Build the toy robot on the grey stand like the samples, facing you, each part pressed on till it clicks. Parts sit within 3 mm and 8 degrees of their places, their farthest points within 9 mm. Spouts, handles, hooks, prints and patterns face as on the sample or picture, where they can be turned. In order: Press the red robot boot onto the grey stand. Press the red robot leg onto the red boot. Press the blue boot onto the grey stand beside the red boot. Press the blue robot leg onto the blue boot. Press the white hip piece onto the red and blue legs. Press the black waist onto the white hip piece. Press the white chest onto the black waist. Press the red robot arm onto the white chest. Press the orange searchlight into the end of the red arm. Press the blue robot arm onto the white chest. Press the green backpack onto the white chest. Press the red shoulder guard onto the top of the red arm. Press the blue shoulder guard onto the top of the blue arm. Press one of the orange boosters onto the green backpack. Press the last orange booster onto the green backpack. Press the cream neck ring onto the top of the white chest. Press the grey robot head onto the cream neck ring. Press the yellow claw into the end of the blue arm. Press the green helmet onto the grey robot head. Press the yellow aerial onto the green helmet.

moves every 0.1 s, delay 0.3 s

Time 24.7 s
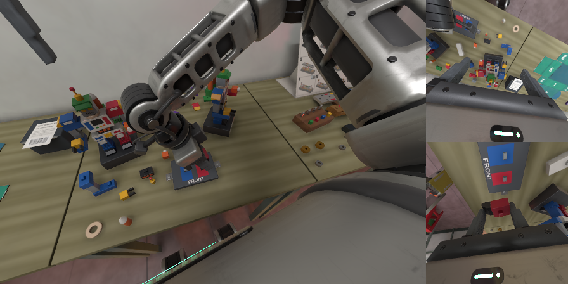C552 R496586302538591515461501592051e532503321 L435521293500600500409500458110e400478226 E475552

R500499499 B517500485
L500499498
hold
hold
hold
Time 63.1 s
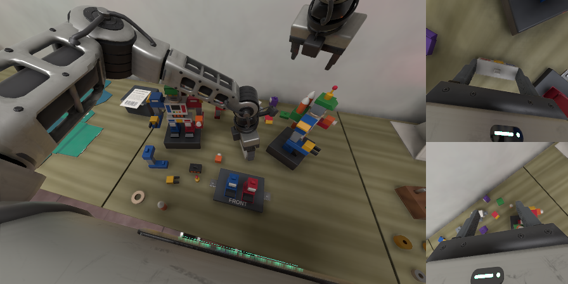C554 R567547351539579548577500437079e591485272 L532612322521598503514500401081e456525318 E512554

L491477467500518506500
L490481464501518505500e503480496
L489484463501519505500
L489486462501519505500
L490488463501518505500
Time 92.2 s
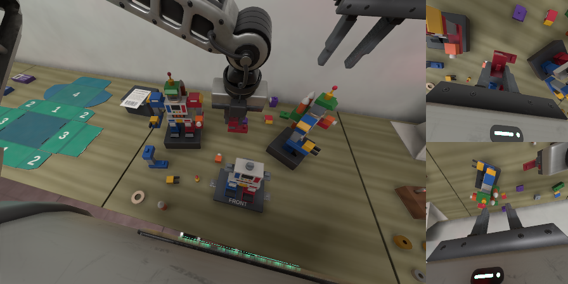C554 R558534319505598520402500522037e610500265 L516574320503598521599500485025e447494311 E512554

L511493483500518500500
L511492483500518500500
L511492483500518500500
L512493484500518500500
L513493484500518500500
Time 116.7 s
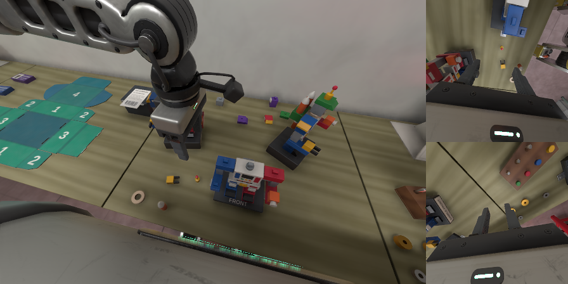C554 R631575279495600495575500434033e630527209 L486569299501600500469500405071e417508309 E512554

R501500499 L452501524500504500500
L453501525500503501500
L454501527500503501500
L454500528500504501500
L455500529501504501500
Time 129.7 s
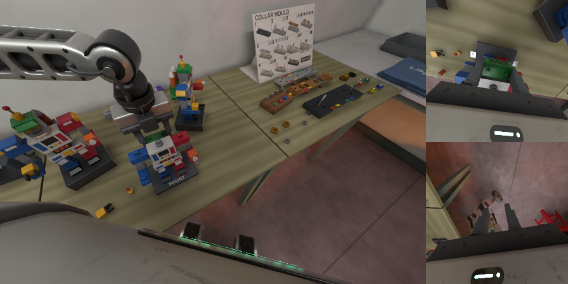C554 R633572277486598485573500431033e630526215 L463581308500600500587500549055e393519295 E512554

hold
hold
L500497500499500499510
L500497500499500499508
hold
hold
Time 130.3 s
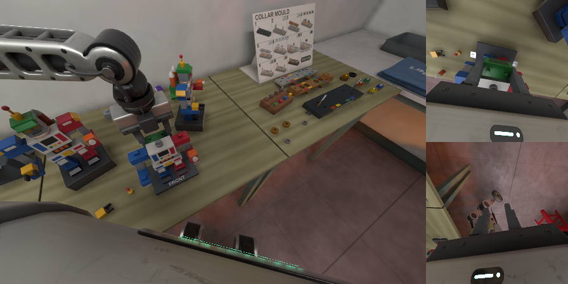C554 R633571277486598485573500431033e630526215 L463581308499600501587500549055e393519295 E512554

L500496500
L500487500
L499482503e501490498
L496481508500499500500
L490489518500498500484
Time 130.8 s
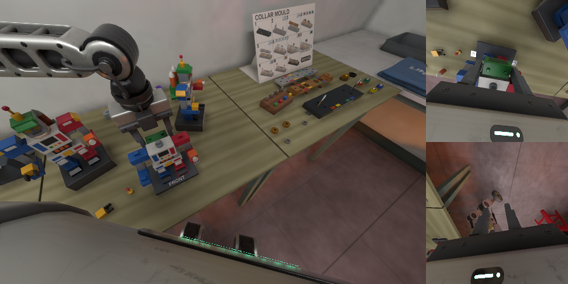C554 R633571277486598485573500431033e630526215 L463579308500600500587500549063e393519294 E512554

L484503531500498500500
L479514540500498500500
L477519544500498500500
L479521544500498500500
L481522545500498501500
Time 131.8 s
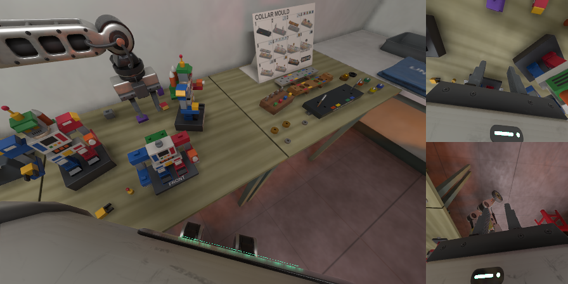C554 R633571277486598485573500431033e630526215 L448586343500600499584500555047e393521295 E512554

L498521550501498500500
L500521548501498500500
L500521545
L500521537501498500500
L501519525
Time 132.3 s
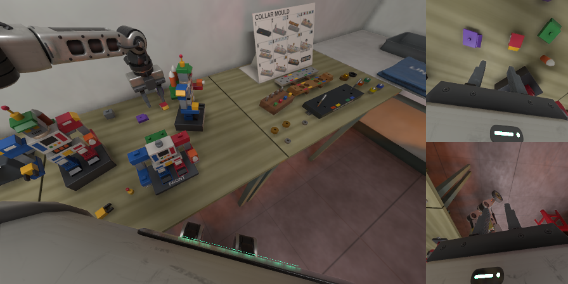C554 R633571277486598485573500431033e630526215 L444597369500600499582500558047e407525307 E512554

L502513513501498500500
L501506505
hold
hold
hold
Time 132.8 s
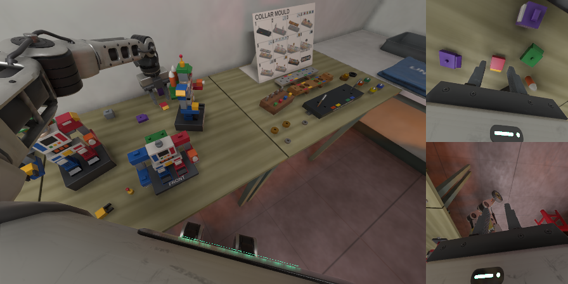C554 R633571277486598485573500431033e630526215 L444606383500600500580500561047e425534315 E512554

hold
L501505500500501500500
L501509500
L501512500
L500511500
L500510500
L500508500
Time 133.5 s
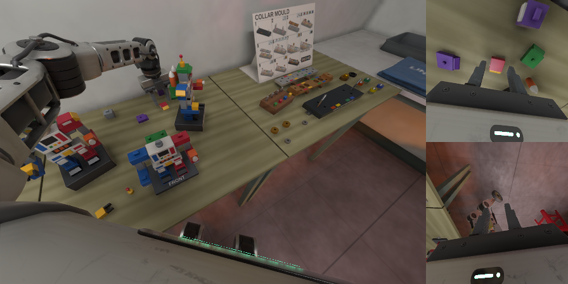C554 R633571277486598485573500431033e630526215 L444608383500600500580500560047e426535315 E512554

L500505500
L500502500
L500501500
L500501500500500500460
L500500500500500500460
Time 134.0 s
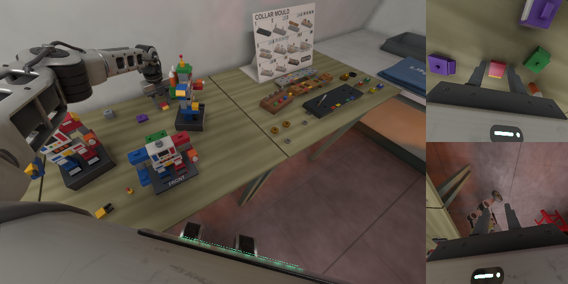C554 R633571277486598485573500431033e630526215 L444613383500600500580500560047e428538315 E512554

L500500500500500500460
L500500500500500500490
L500498500500501500490
L500489499500504500490
L500478496500509500500
L500466487500514500500
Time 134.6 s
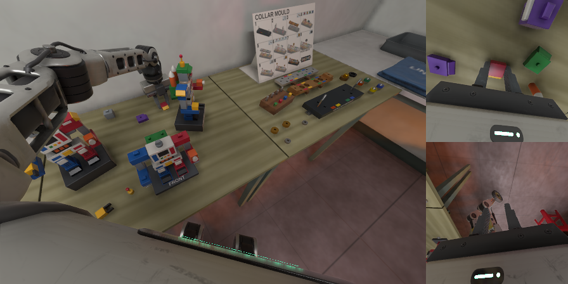C554 R633571277486598485573500431033e630526215 L444613383500600500580500560031e428538315 E512554

L501459476500517500500
L501459466499519500500
L502463460499519500500
L503466456499519500500
L503468454499519500500
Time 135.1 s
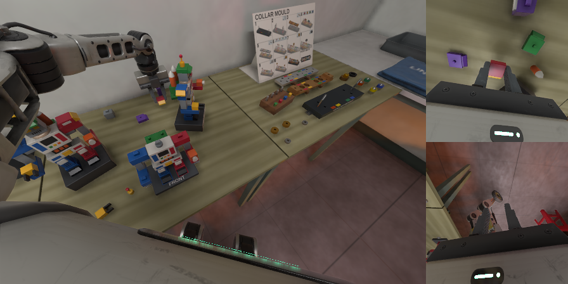C554 R633571277486598485573500431033e630526215 L444600377500600501590500543031e416529312 E512554

L505471453499520500500
L509473453499520500500e479488480
L515475453499519500500
L520478453499519500500
L525482454499520500500
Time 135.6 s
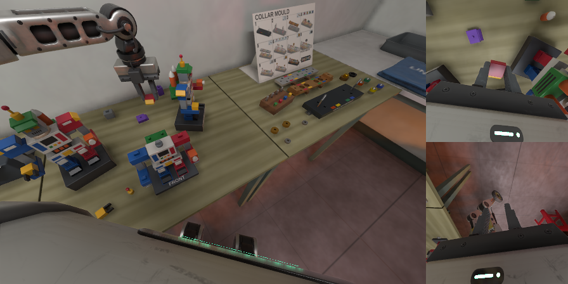C554 R633571277486598485573500431033e630526215 L446581354500600501600500508031e398520300 E512554

L530484456499520500500
L535488458499519500500
L538491460499519500500
L539494463499519500500e521489517
L536496467499519500500e524487517
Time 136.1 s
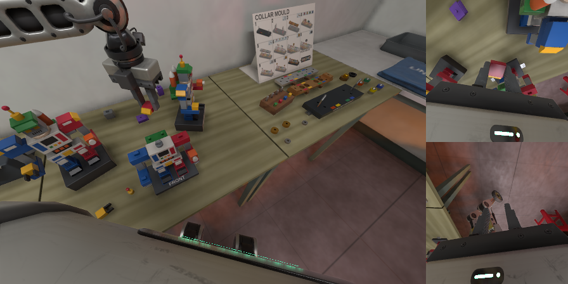C554 R633571277486598485573500431033e630526215 L457570329500600501596500472031e394516295 E512554

L528499475499519500500
L519501483499521499500
L510501492500530499500
L503500498500538500500
L500500500500542500500
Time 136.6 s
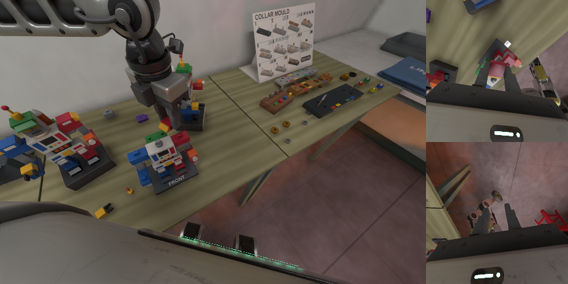C554 R633571277486598485573500431033e630526215 L476567311499600500580501440031e404511303 E512554

L500500500500543500500e499501500
L500501500500544500500
L500500500500544500500
L500500500500543500500
L500500500500543500500
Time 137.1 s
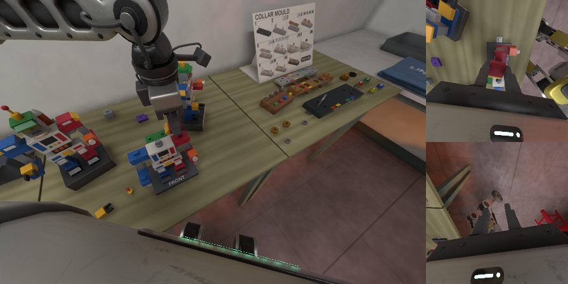C554 R633571277486598485573500431033e630525215 L478567309500600500532500405031e406512305 E512554

L500500500500544501500
L500500501500544501500e501501501
L500500500500543500500
L500500500500543500500
L500500500500544500500
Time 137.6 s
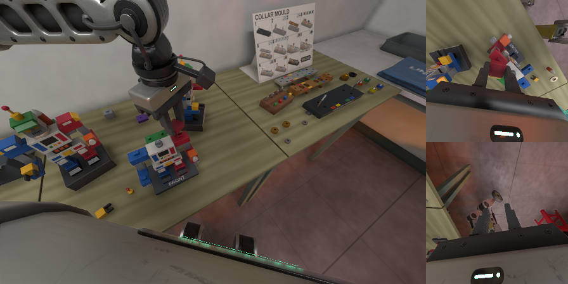C554 R633571277486598485573500431033e630526215 L478568309500600500453500412031e406515305 E512554

L500500500500544500500
L500500500500544500500e499501500
L500500500500544500500
L500500500500543501500
L500500500500543501500
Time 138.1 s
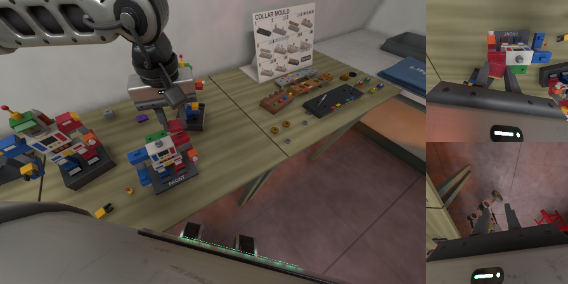C554 R633571277486598485573500431033e630526215 L478567309500600500402500482031e406517306 E512554

L500500500500544500500
L500500500500542500500e500501500
L502502498500534500500
L505504496500524500500
L504507496500515500500
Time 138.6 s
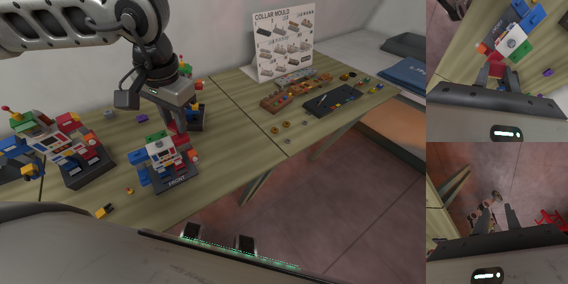C554 R633571277486598485573500431033e630526215 L478568309500600500420500559031e406519306 E512554

L502508498500508500500
L500505499500503500500
L500502500500501500500
hold
hold
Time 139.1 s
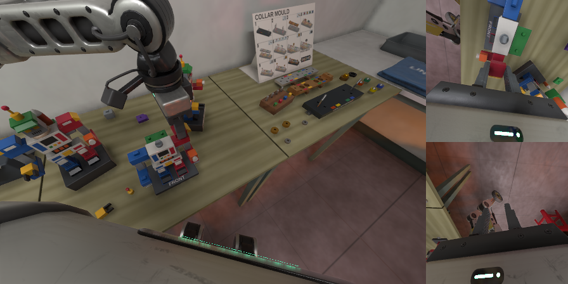C554 R633571277486598485573500431033e630526215 L480570307500600500450500587031e408520307 E512554

L499501500
L498502500
L498506500
L499509500
L500511500
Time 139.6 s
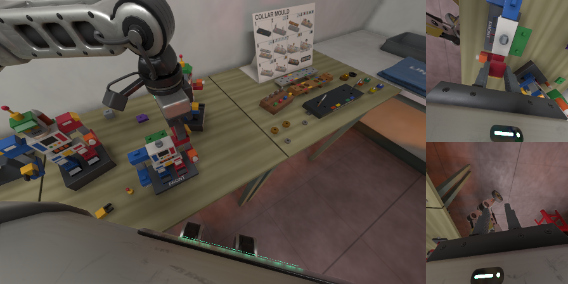C554 R633571277486598485573500431033e630526215 L480571307500600500451500587031e408520307 E512554

L499514499
L499515499
L499517499499500501500
L498513499
L497508499
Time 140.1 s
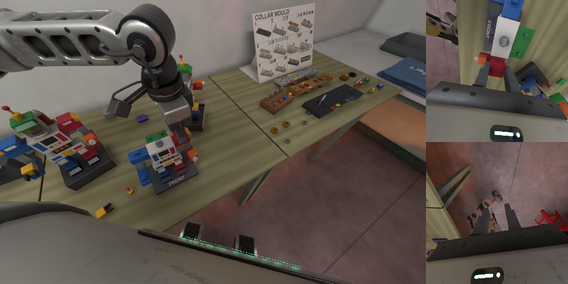C554 R633571278486598485573500431033e630526215 L479574308501600500451500587031e407522307 E512554

L497503499
L498498499
L498497499
L499496499
hold
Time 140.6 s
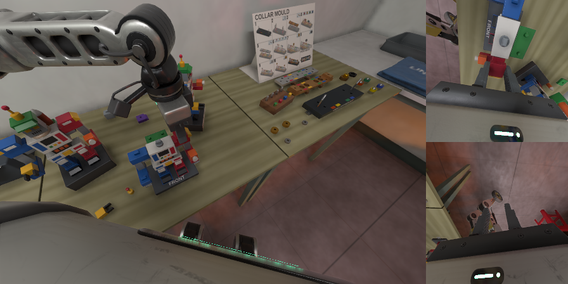C554 R633571277486598485573500431033e630526215 L479574308501600500451500587031e407523307 E512554

hold
L500496500499500501510
L500497500499500501508
hold
hold
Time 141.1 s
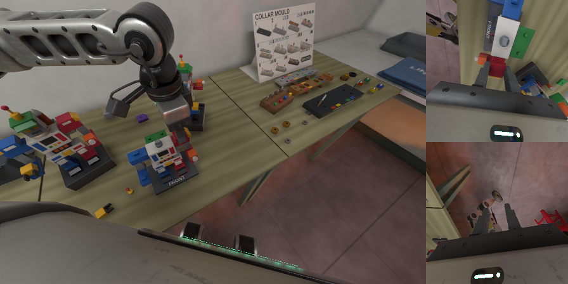C554 R633571277486598485573500431033e630526215 L479574307501600500451500587031e407522306 E512554

L500499500
L500492500
L498486502501498500508
L489486508501492500500e489491492
L478490516501485499500
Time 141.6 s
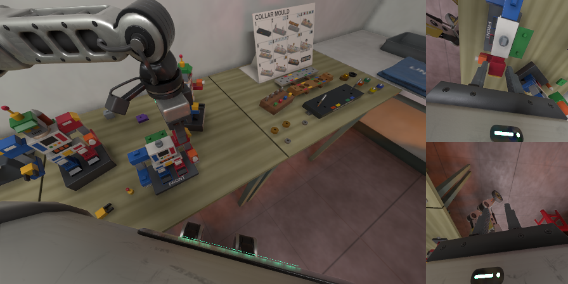C554 R633571277486598485573500431033e630526215 L479573307500600499451501587039e407522307 E512554

L469498522501482498500
L464505526501482498500
L462510527501482499500
L462511526501482499500
L463511526502482499500
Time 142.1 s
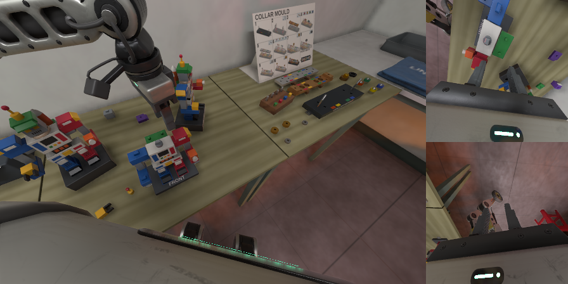C554 R633571277486598485573500431033e630526215 L469568315502600502433500574047e399520301 E512554

L463510527502482500500
L462510526502482500500
L461510525502482499500
L460510523502482499500
L460510522502483500500
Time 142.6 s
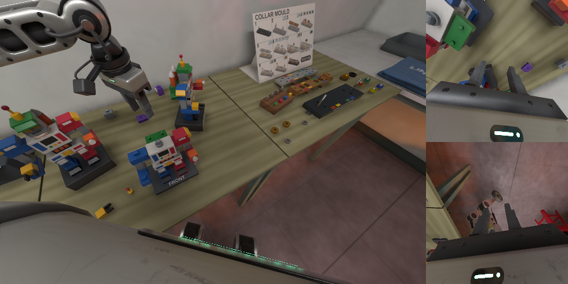C554 R633571277486598485573500431033e630526215 L449573330503600505412500548047e387525289 E512554

L459511520502483500500
L458511519502482500500
L457511516502482500500
L457510515503482500500
L456510513502482501500
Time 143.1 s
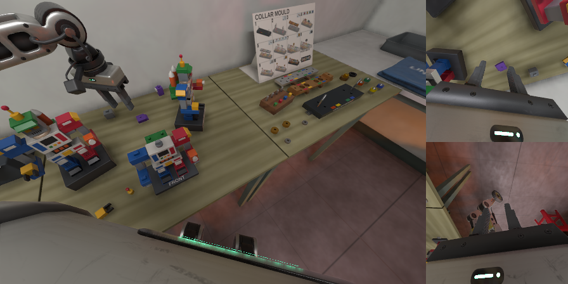C554 R633571277486598485573500431033e630526215 L427579341502600509401500516047e382527280 E512554

L455510512502482501500
L455510510502482501500
L454510508502482500500
L454510506502482500500
L454511505502482501500
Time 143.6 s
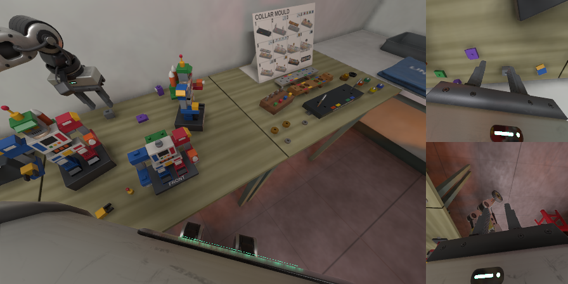C554 R633571277486598485573500431033e630526215 L403585349498599512402500482047e379528275 E512554

L455511505502482502500
L455512504502483502500e500499501
L455514504502483501500e501499504
L456516504502482501500e503502508
L459521504502482502500e505504512
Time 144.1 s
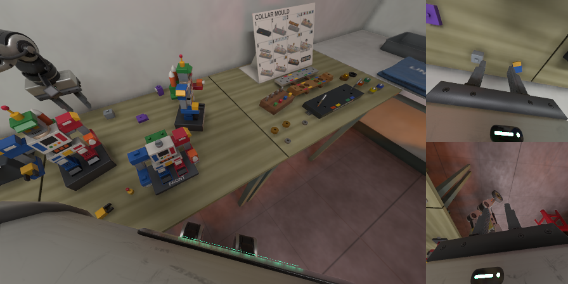C554 R633571277486598485573500431033e630526215 L378591352492599514413500450047e378529273 E512554

L465524503502482502500
L476523502501483502500
L488520500501486501500
L496511500501492501500
hold
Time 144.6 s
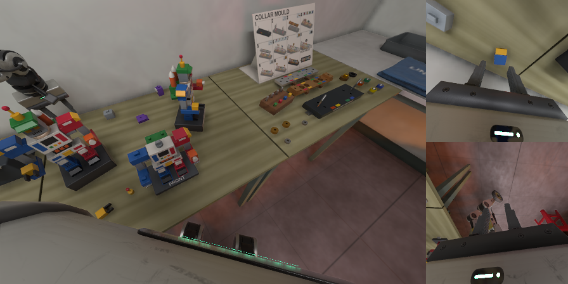C554 R633571277486598485573500431033e630526215 L356602354485598513435500424047e381530278 E512554

L500500500
L500500500500500500500
R500499501500501500500 L500501500
R499491504500506500500 L501504500
R498483507500512500500 L501508499
R497476510500516500500 L501511499
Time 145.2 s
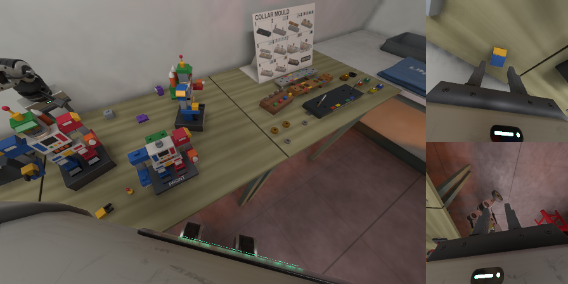C554 R633572277486598485573500431033e630526215 L354606354483598512443500418047e382532280 E512554

R497473512500517500500 L500512500
R496472512500517500500 L500510500
R496472512500517500500 L500508500
R497472512500517500500
R497472512500516500500e499489513 L500502500500500500460
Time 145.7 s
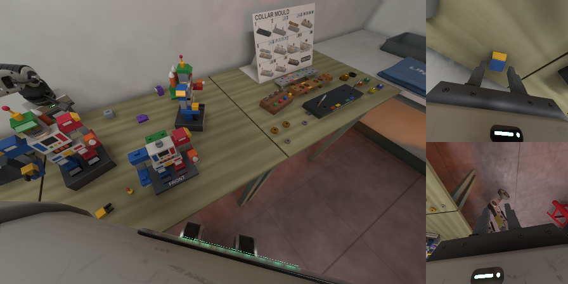C554 R632562282483598488556500417033e630524219 L355610354483598512443500418047e383533281 E512554

R497472512500516500500e498485511 L500501500500500500460
R497472512500517500500e497483510 L501499500500499500460
R497472512500517500500e497483511 L503491499500496500500
R497473512500516500500e496482510 L507481498500492500500
R497480511500516500500 L520476493500487500500
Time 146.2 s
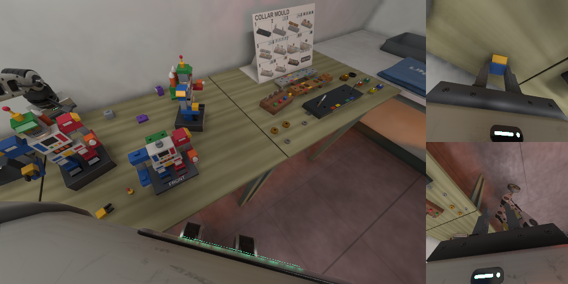C554 R630547288480598494528500404033e630519225 L355613354483598512443500418031e383534282 E512554

R497487510500515500500 L533475489500483500500
R498494507500509501500 L540476487500481500500
R500498502 L543479487500481499500
R501500500500500500500 L545481487500481499500
L545482486499480500500
